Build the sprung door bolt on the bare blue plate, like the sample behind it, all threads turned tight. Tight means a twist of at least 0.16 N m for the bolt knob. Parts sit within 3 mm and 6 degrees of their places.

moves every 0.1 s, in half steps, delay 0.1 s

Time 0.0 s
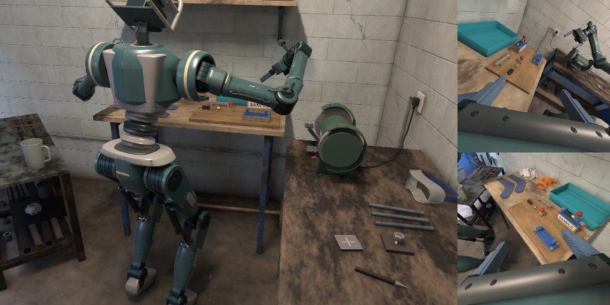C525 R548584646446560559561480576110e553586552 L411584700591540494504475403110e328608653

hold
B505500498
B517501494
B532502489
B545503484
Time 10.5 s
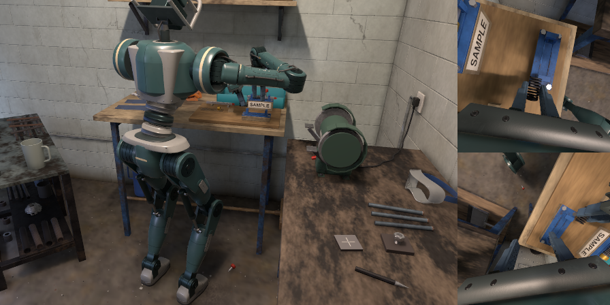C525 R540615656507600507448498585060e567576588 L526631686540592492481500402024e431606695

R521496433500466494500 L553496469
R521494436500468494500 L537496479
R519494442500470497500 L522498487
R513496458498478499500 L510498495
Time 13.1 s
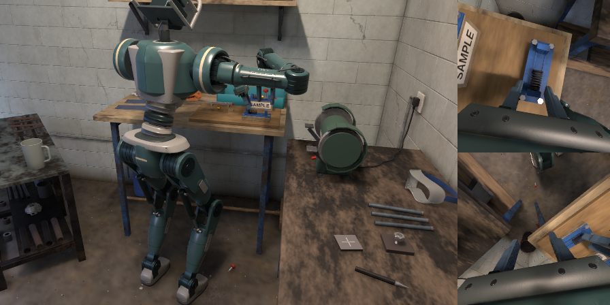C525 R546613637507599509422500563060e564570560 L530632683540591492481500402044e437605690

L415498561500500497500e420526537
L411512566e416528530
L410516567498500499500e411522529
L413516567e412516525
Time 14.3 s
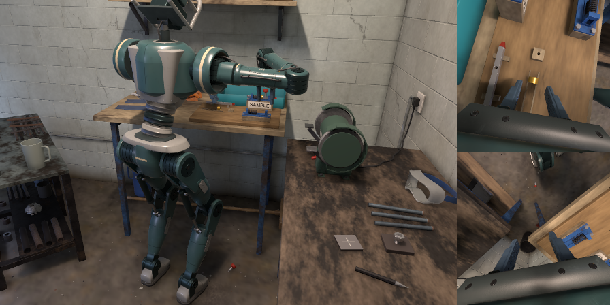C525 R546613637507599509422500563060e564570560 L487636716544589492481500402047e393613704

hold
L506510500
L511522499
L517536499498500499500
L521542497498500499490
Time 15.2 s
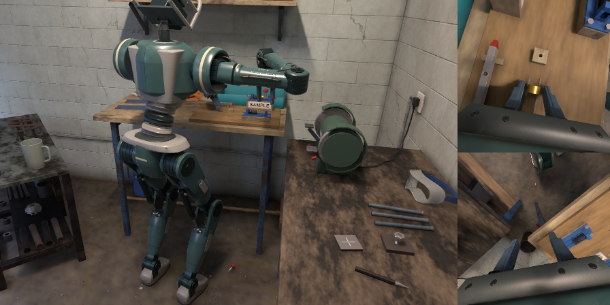C525 R546613637507599509422500563060e564570560 L492646715544589491481499402037e396616701

hold
L500498500500500500463
hold
hold
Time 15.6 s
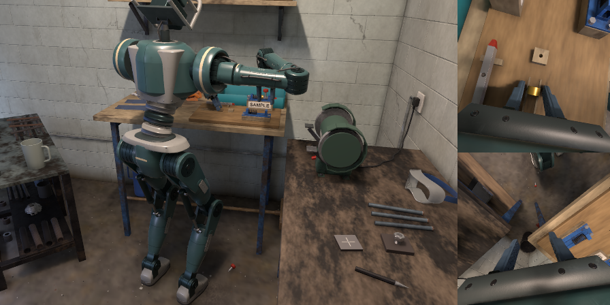C525 R546613637507599509422500563060e564570560 L492647715544589491481499402032e396616701

hold
L500498500
L498490499
L504472498
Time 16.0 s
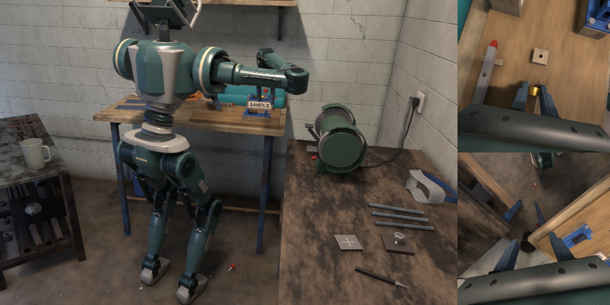C525 R546613637507599509422500563060e564570560 L492646715544589491481499402024e396616701

L516448490
L534436476
L557450462
L577472448e577490487
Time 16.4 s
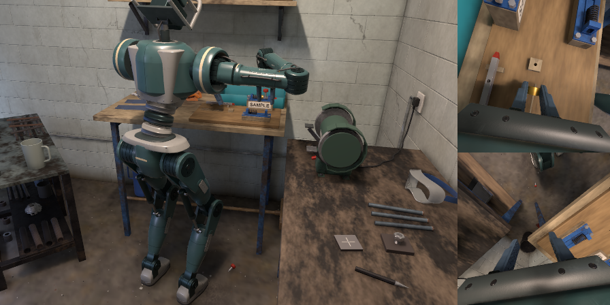C525 R546613637507599509422500563060e564570560 L497635712545589491481500402024e405611703

L587488443e582494479
L588494441e579490476
L588494441e580486472
L588492441
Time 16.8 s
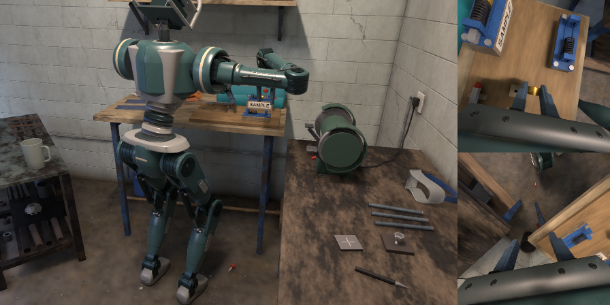C525 R546614637507599509422500563060e564570560 L514632700544589491481499402024e418610700

L588492441
L587494440
L583494445
L573494452
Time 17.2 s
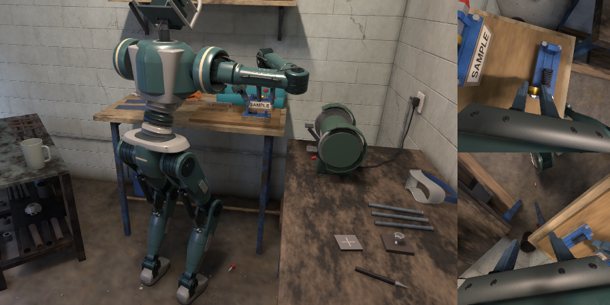C525 R546613637507599509422500563060e564570560 L533631687544589491481500402024e436604692

L553496464
L532496478e525476487
L515498492e510482501
Le502496501
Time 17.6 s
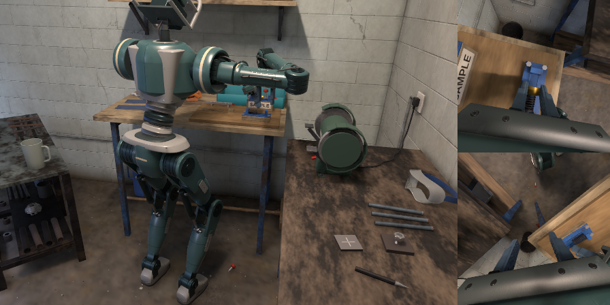C525 R546613637507599509422500563060e564570560 L545630678544589491481500402024e447597685

hold
hold
L500516500
L500534500
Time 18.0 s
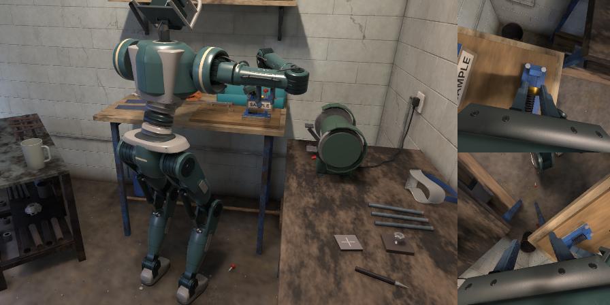C525 R546613637507599509422500563060e564570560 L545630678544589491481500402024e447597685

L499540502
L497536500
L497524500
L500510500500500500520
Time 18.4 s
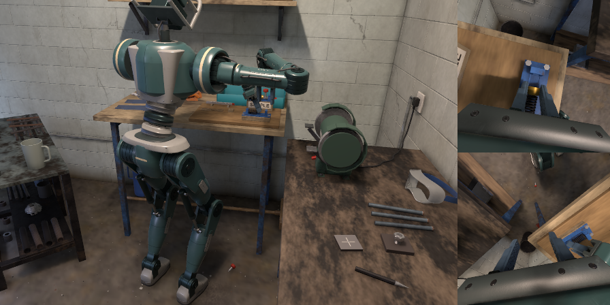C525 R546613637507599509422500563060e564570560 L545638678544589491481500402024e446600684

L500502500
hold
hold
hold
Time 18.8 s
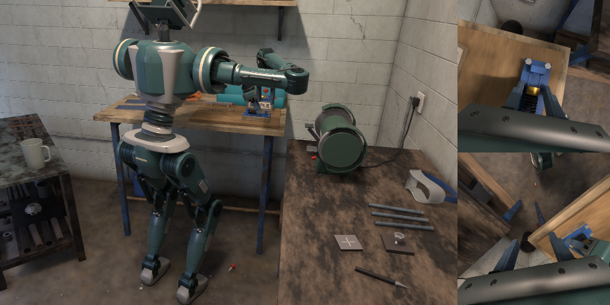C525 R546613637507599509422500563060e564570560 L545639678544589491481500402043e446601684

hold
L500498500
L493486502
L482472506
L463458518
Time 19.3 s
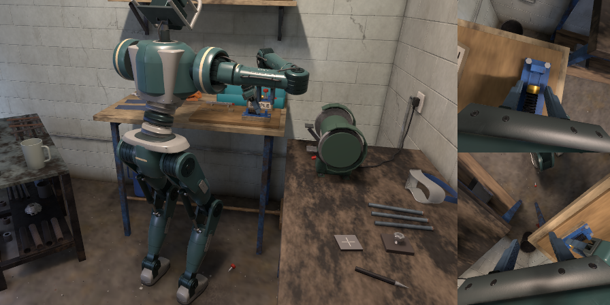C525 R546613637507599509422500563060e564570560 L544637679544589491481500402044e445601685

L441452534500500500489
L426468552
L415490567500500503500
L413502573e425520541
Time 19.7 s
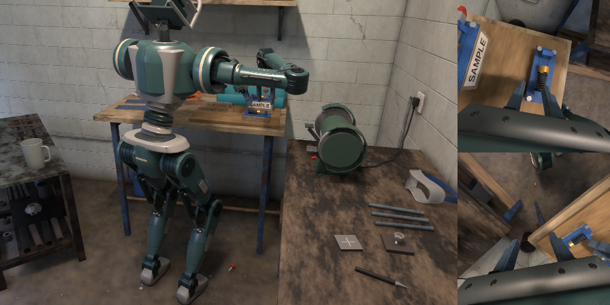C525 R546613637507599509422500563060e564570560 L530629688545589492481500402033e435602694

L414506574e423520534
L416506573e424514532
L414506574e424508529
L416506573500500503500e427504524
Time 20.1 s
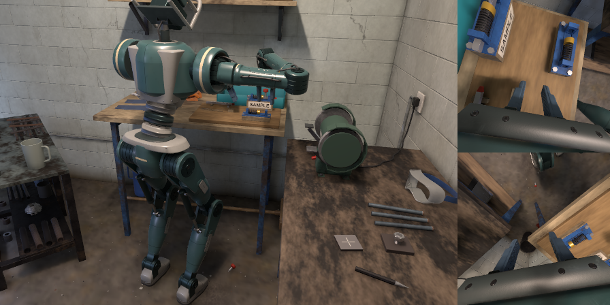C525 R546614637507599509422500563060e564570560 L512630704544590491481500402033e418606703

L414508574
L416508575
L417506574
L416506573502500501500
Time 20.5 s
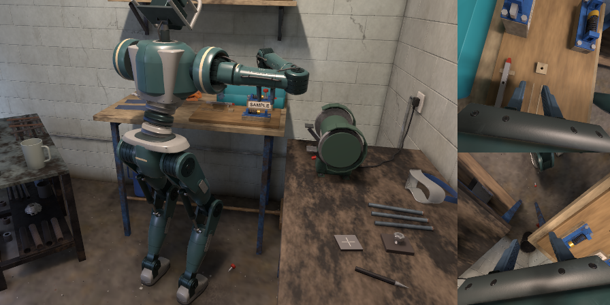C525 R546613637507599509422500563060e564570560 L493632721543590492481500402033e402606707

L414506574
L420504571500500503500
L428504562
L445504548
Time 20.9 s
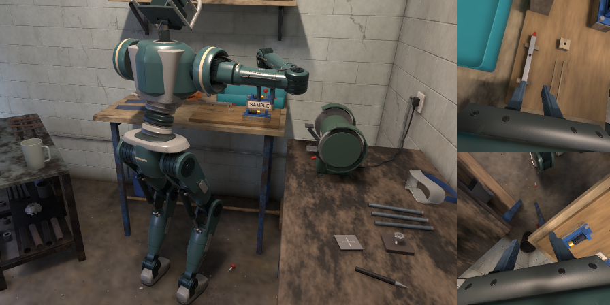C525 R546613637507599509422500563060e564570560 L475633737542590492481500402033e388604710

L467504529
L485500514
hold
L500500500
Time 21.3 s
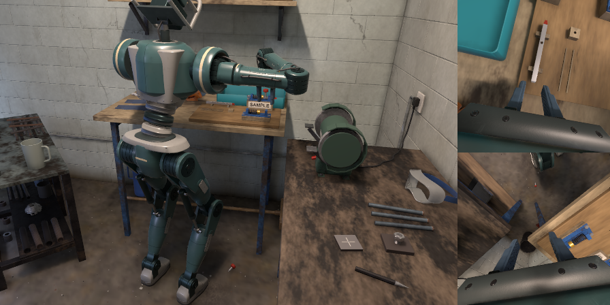C525 R546613637507599509422500563060e564570560 L469633743542591492481500402033e383602710

hold
L501502498
L504512498
L510524498e511516494
L515536497
L518544494500500500492
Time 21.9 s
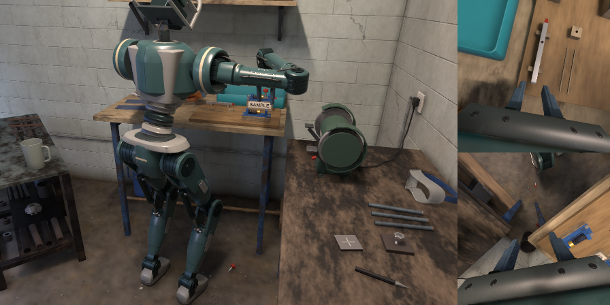C525 R546613637507599509422500563060e564570560 L470636742541591492481500402033e384604709

L517540496
L513530498
L507514498
L503504500
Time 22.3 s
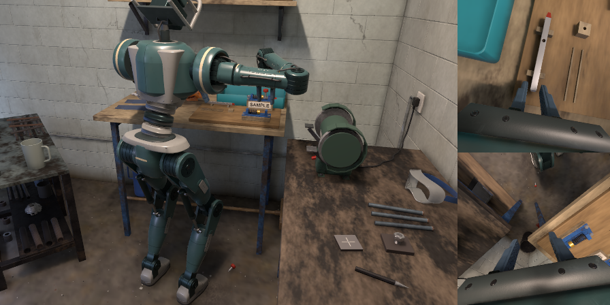C525 R546613637507599509422500563060e564570560 L473644742541591492481500402025e386607708

hold
L500500500500500500475
hold
hold
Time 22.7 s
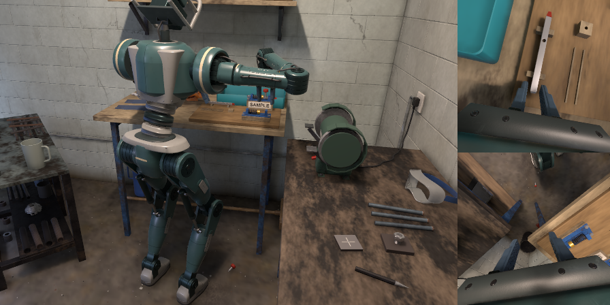C525 R546613637507599509422500563060e564570560 L474645741541591492481500402020e387607708

hold
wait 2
R502500501 L500498500
R508498512500496500500 L498486499
R516494527497490500500 L501470490
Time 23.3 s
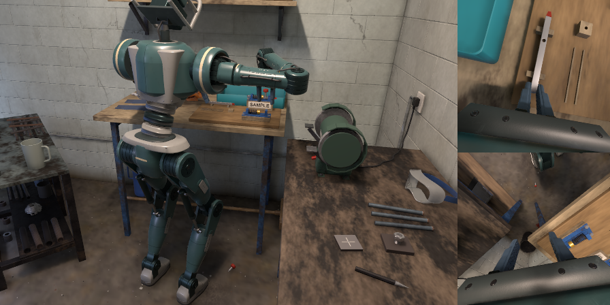C525 R546613637507599509422500563060e564570560 L474645741541591492481500402012e386607708

R529490552496480502500 L506460463
R541486572495470503500 L509462431
R548484584492464503500 L509478404
R552482590492464503500e507504599 L511496393
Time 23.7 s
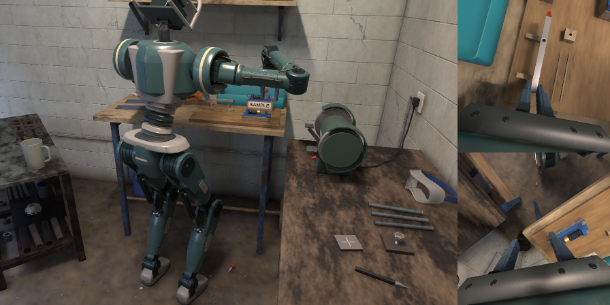C525 R552611647505600507414500551060e566573572 L475638733541591493481500402012e384606708

R550484589492466503500e501492596 L510502387
R547484580493468502500e495492588 L511500390
R534488559497476500500 L512500391
R521494537498484499500 L515502397
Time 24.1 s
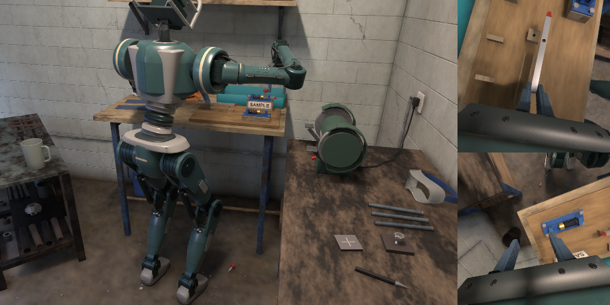C525 R563608666500600501404500527060e567573593 L476637709541591493481500402012e382611705

R511498515e497488516 L526502422e532526485
R505498504 L535504448
L536504471
L532502488
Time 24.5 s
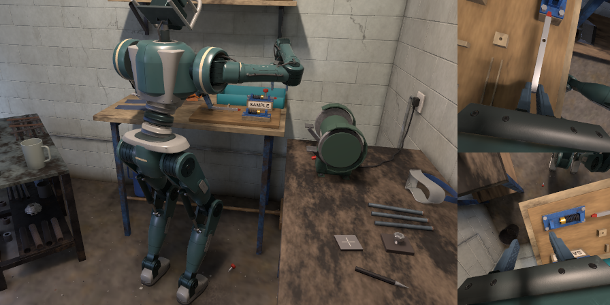C525 R566607671500600500402500520060e566571598 L483638691541591492481500402012e391616701

L518500497
hold
L500500500
hold
L502500501
